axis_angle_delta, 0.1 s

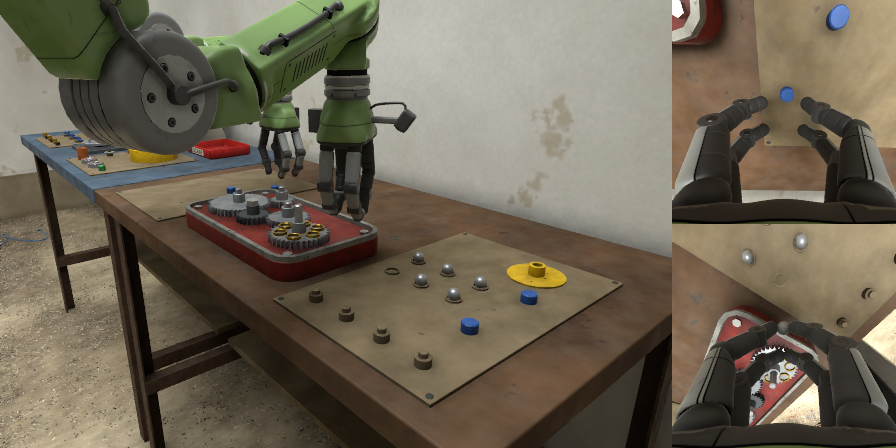R 415 -108 877, 1 0 -100, -83 -55 0, 11, tips 18 -14 146, 18 14 146, -18 6 144, -18 -7 144. L 581 326 832, 0 0 -100, 0 100 0, 36, tips 19 26 147, 18 -26 146, -18 -26 147, -18 25 147. Base. Camera -15 -624 1082, 59 74 -32, 78 -62 -1

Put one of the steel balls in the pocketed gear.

right position: -1.9 1.7 1.1; rotation: 0.00 0.02 1.00 16.4; gripper: 0.0; thumb: 0.0 0.6 -0.2; index: 0.0 -1.0 -0.3; middle: 0.0 -0.3 -0.1; ring: 0.0 0.3 -0.1
left position: 0.0 0.0 0.0; gripper: 3.6; thumb: 0.0 0.0 0.0; index: 0.0 0.0 0.1; middle: 0.0 0.0 0.0; ring: 0.0 0.0 0.0
base: 0.0 0.0 0.0
